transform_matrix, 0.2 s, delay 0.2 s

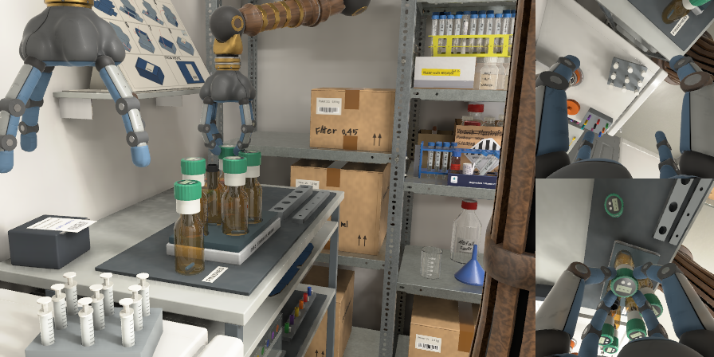R 591 -82 213, 0 0 -100, -95 30 0, 49, tips 0 -34 179, 34 0 179, 0 34 179, -35 0 179. L 476 452 291, 0 0 -100, -1 -100 0, 195, tips 0 110 179, 110 0 179, 0 -110 179, -110 0 179. Base. Camera -71 910 398, 48 -85 -22, -87 -49 1
right matrix: -0.304 -0.953 -0.002 0.591 -0.953 0.304 -0.002 -0.082 0.002 0.001 -1.000 0.213; gripper: 0.049; thumb: 0.000 -0.034 0.179; index: 0.034 0.000 0.179; middle: 0.000 0.034 0.179; ring: -0.035 0.000 0.179
left matrix: 1.000 -0.009 -0.002 0.476 -0.009 -1.000 -0.001 0.452 -0.002 0.001 -1.000 0.291; gripper: 0.195; thumb: 0.000 0.110 0.179; index: 0.110 0.000 0.179; middle: 0.000 -0.110 0.179; ring: -0.110 0.000 0.179
base: 0.000 0.000 0.000

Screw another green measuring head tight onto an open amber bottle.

right matrix: -0.485 -0.874 -0.003 0.591 -0.874 0.485 0.004 -0.083 -0.002 0.004 -1.000 0.207; gripper: 0.029; thumb: 0.000 -0.017 0.170; index: 0.009 0.000 0.166; middle: 0.000 0.009 0.166; ring: -0.009 0.000 0.166
left matrix: 1.000 -0.009 -0.001 0.476 -0.009 -1.000 0.000 0.452 -0.001 0.000 -1.000 0.291
